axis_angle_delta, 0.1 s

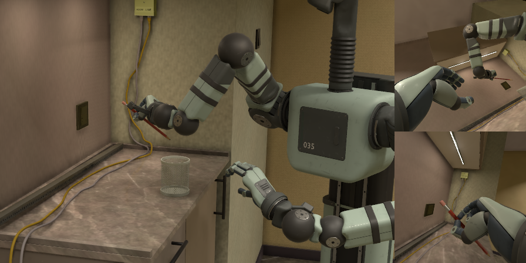R 327 -508 249, 0 -85 -52, -74 -35 58, 0, tips 15 30 90, 16 46 91, 5 38 54, -8 35 49. L 436 -29 174, -21 -94 -25, -16 29 -94, 36, tips 12 -15 104, 17 -64 105, 3 -63 106, -10 -64 102. Camera 1569 872 609, -72 -66 -22, -68 73 2

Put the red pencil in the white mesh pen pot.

right position: -2.0 -0.2 0.6; rotation: -0.52 -0.41 -0.75 9.3; thumb: 0.0 0.3 -0.1; index: 0.1 -0.3 -0.2; middle: 0.0 0.0 0.0; ring: 0.0 0.0 0.0
left position: 0.0 0.0 0.0; rotation: 0.98 0.15 -0.11 0.1; gripper: 3.6; thumb: 0.0 0.1 0.0; index: 0.0 0.0 0.0; middle: 0.0 0.0 0.0; ring: 0.0 0.0 0.0
